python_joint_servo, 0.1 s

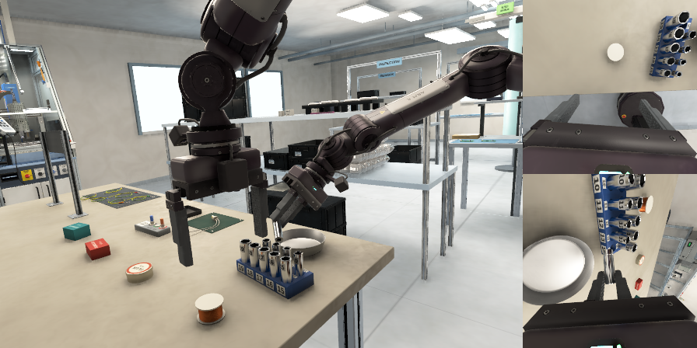R joints 102 5 -127 65 -10 21 -1, 657 142 884, 27 69 -67, -3 71 71, 19. L joints -25 134 18 99 -68 36 123, 472 398 965, 0 0 -100, 0 -100 0, 110. Torso joints 628. Camera 112 608 1133, 77 -60 -19, -62 -78 -8
right.servo_j([1.786, 0.081, -2.211, 1.127, -0.168, 0.366, -0.013])
right.gripper.move(0.019)
left.servo_j([-0.444, 2.334, 0.314, 1.723, -1.189, 0.625, 2.143])
left.gripper.move(0.110)
torso.move(0.628)

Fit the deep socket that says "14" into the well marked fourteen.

right.servo_j([1.755, 0.059, -2.214, 1.080, -0.082, 0.395, -0.393])
right.gripper.move(0.000)
